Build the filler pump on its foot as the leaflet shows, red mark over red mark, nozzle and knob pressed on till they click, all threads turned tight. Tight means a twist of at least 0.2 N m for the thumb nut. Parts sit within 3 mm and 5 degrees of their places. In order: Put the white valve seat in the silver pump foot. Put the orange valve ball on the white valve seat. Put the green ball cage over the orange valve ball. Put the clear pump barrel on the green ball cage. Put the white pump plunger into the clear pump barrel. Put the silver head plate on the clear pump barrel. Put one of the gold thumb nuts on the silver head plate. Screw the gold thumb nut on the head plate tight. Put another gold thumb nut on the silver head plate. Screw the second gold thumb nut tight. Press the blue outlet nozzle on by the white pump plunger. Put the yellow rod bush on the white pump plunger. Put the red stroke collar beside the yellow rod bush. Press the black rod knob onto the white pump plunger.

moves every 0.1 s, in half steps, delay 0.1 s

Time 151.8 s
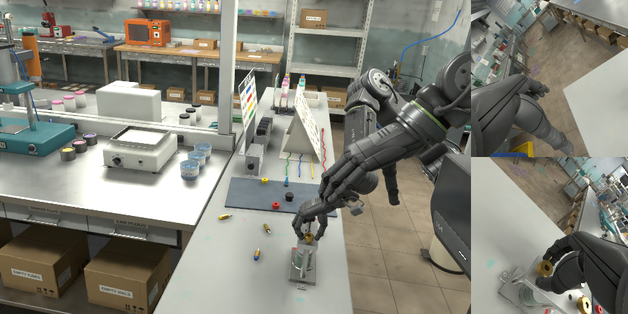C524 R555642452501600501400501504027t513519605i520558605m505558605r492536547l481535543e598560514 L548565368500600500600500498081t513510603i518411604m503410605r489410602l476412586e633554338

R504500502499368498500r500499505
R500498503498374501500i500501500e497586585
R497496503496378501500r500500503l500500502e481620572
R498498501496378501500
R500500503497374500500r500500502
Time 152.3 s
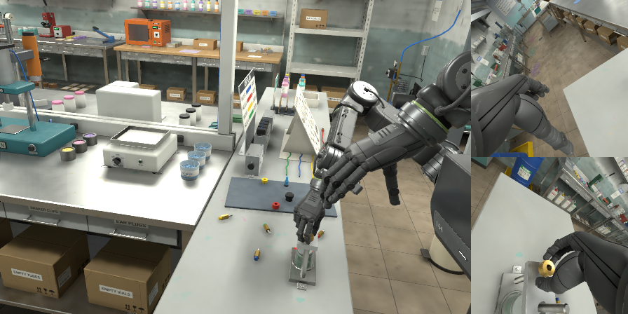C524 R555642452500600502442502419029t513519605i520560605m505560605r492534553l482533548e598576535 L549565368500600500600500498081t513510603i518411604m503410605r489410602l476412586e633554338

R501498502497368500500l500500501
R503498500496364498500t500506500i500496500m500495500
R504498499496362498500r500500501e444546421
R503498497496396498500m500495500e460514432
R502498499497460500500i500496501m500501500
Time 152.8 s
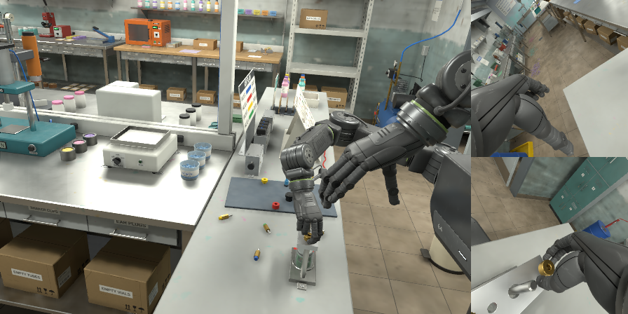C524 R555642452500600501537501407023t513523605i520557605m505558605r492534555l482533550e589597531 L549565368500600500600500498081t513510603i518411604m503410605r489410602l476412586e633554338

R503498500500532500500t500504499i499500500m500498499
R504500505501588502500t499509497i499498499m500497498r500500498l500500498
R503498503501618502500t499506498i500500499m500497499l501500498
R503498500498632501500t501506498i500498499r500500497e551432551
R503496500498632501500i500497499m500496499l501501498
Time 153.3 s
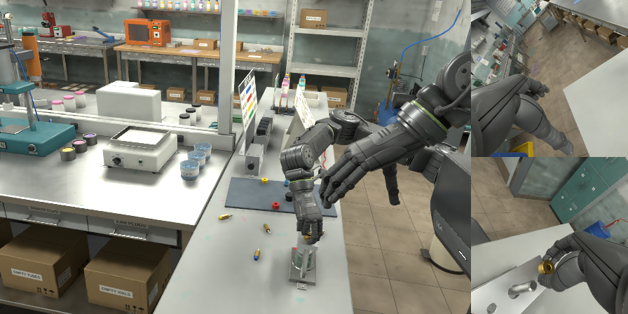C524 R555643452500600501518501402019t512525604i520557605m505557605r492534554l482533549e591594534 L549565368500600500600500498081t513510603i518411604m503410605r489410602l476412586e633554338

R503496500497624503500t502507498i499496499m500495498r500500498
R503496500497616500500t502508498i499495499r500500498l500500498e528404475
R503496500497616500500t501509498m500495498r500500498l500500498e509440467
R503496500498622501500i499494499r500500498
R500496500500628503500r500500498l500500498
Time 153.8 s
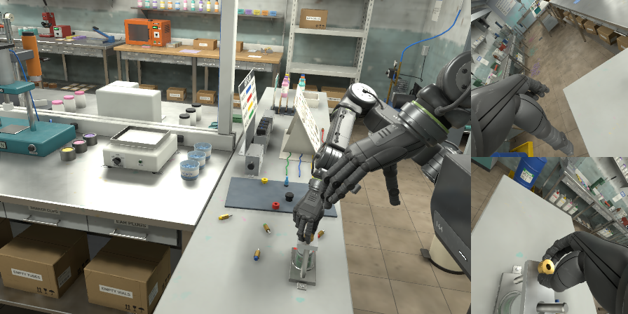C524 R555643452501600501431502428019t513525604i520557605m505556605r492534551l482533546e599574534 L549565368500600500600500498081t513510603i518411604m503410605r489410602l476412586e633554338

R500496500498632504500m500494498r500500498e473462409
R500496500500636503500t502509497r500501498l500501498e476452384
R500496500500636503500e491434355
R501496502501636502500t501511497m500496499e504436345
R503496503501636502500e515448344
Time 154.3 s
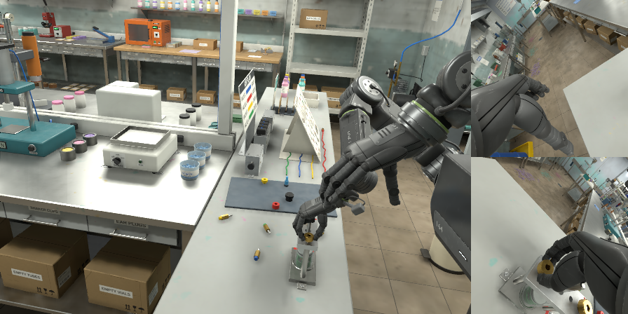C524 R555643452501600500402501519019t513524604i520555605m505555604r492534548l482534543e595565514 L549565368500600500600500498081t513510603i518411604m503410605r489410602l476412586e633554338

R503496503501636502500i499497499m500498500r499501499l500501499e515472357
R503496503501632502500e512490372
R501496502500594503500e507500413
R501496502498550501500
Rt503512497r500501499
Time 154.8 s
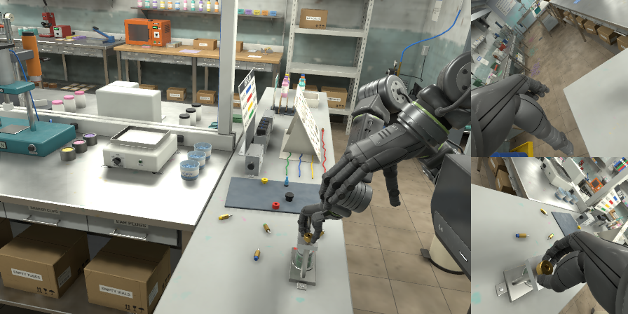C524 R555642452500600501461499592019t512524604i520555605m505555605r491535547l482535542e598558485 L549565368500600500600500498081t513510603i518411604m503410605r489410602l476412586e633554338

hold
hold
R503500503499484498500t503510497
R501500504499462498500t501504499i500499499m500499499e495500529
R501500504499426498500t500499500i500501500m500501500
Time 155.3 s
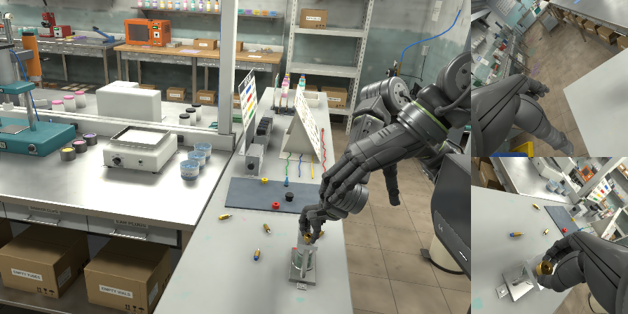C524 R555642452499600500466499594019t512523605i520555605m505555605r491536547l482535542e598558483 L549565368500600500600500498081t513510603i518411604m503410605r489410602l476412586e633554338

R501500504499394498500t499499500i500501500m500502500
R503498503499372498500t499499500i500502501m500503501e504498607
R504500502500362500500t499499499i500503500m500503500e492526640
R503500500498360501500t499498500i500503500m500503500
R503500500498362501500i500501500
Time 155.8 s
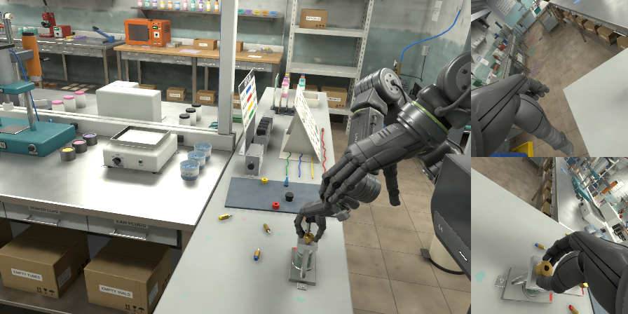C524 R555642452500600501416500554024t512521605i520557605m505557605r491536547l482535542e598557502 L549565368500600500600500498081t513510603i518411604m503410605r489410602l476412586e633554338

R503498500499362498500t500498500m500502500r500499503l500500502
R506498501499362498500i500501500l500499503e513560621
R504498502497368500500t501500500i500501500r500498506l501498505
R503498503496376501500r500500504l500499503e499574578
R498498501497380503500r500500502l501499504e482610571
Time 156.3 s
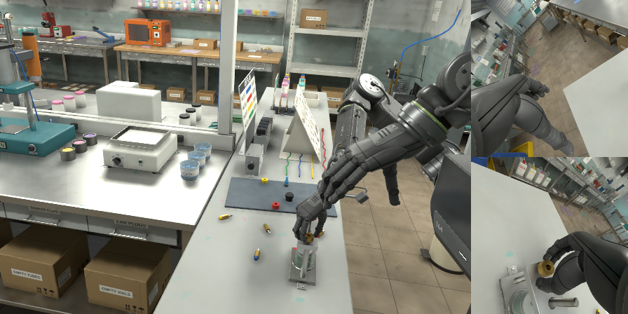C524 R556643452502600502416502445029t512518604i520559605m505560605r491535550l482534545e600568529 L549565368500600500600500498081t513510603i518411604m503410605r489410602l476412586e633554338

R500498500496380501500r500500502l500499503e469638554
R500500503497374500500
R501498504496368498500
R501498502496364498500t500506500i500496500m500495500r500499502e450578453
R503498497496364498500e445550426
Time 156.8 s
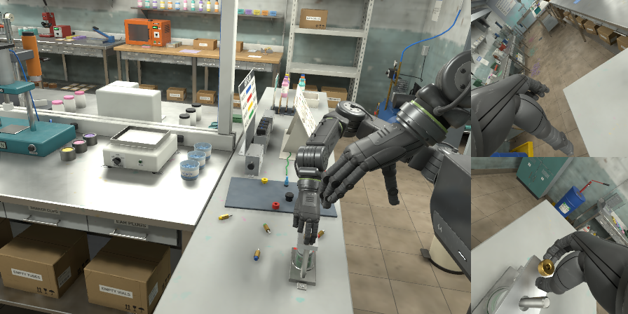C524 R555643452500600503484503401029t512519605i520560605m505560605r492534554l482533549e593592537 L548565369500600500600500498081t513510603i518411604m503410605r489410602l476412586e633554338

R503498497496392498500i500496500m499500500e459516430
R504498499497454500500t500502499i500499500m500499499
R504498502500524500500t501506498i500499500m500498499r500501499l501500499
R503498503501584502500t501511497i500497499m500495499r500500497l501500498
R503498503501616502500t501511497m500496499
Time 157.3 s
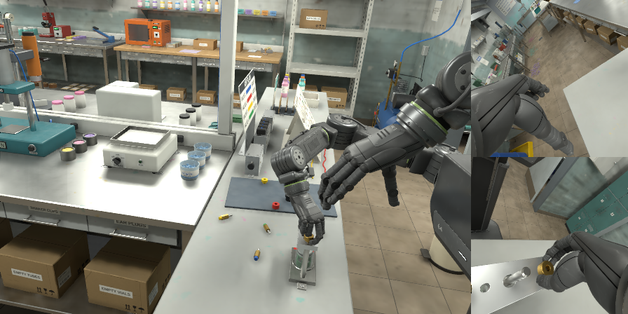C524 R555642452500600500551500414022t513523604i520556605m505557605r492534555l482533549e587597528 L548565368500600500600500498081t513510603i518411604m503410605r489410602l476412586e633554338

R504498502498632501500t502511497i499495498m500494498r500500498l501500498e552436555
R503498500497632503500r500500498l501500498
R503496500496626501500i499494499r500500498
R503496500496618501500r500500498l500500498
R503498500498616501500r500500498l500500498e511436468
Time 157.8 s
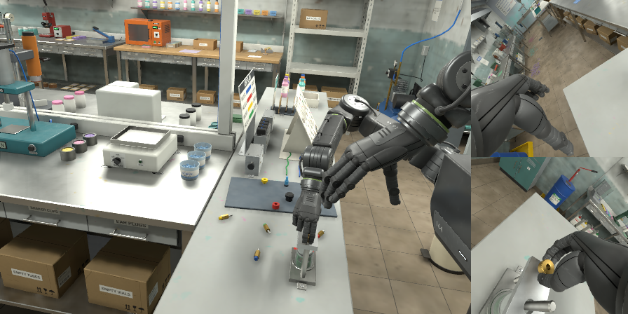C524 R555643452500600502461502408019t513525604i520556605m505556605r492534551l483533546e597582537 L549565368500600500600500498081t513510603i518411604m503410605r489410602l476412586e633554338

R503498500498620501500
R500496500498626501500r500500498l500501498
R500496500498632504500e473464412
R500496500500634503500e474452385
R501498502500636503500e488434358
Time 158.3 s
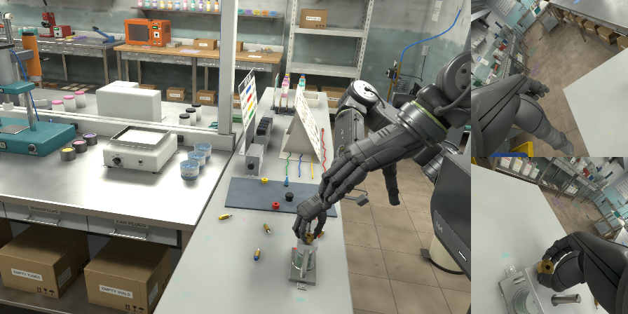C524 R555643452501600500406501466018t514525604i520556605m505556605r492533549l482533544e596571526 L549565368500600500600500498081t513510603i518411604m503410605r489410602l476412586e633554338

R501498502501636502500t500511497r500501499l500501499e502436347
R503498503501638502500e518440337
R503496503501638502500e519464348
R501496504500634500500e513486369
R501496502500598500500i499496499m500497499r499501499e507500410
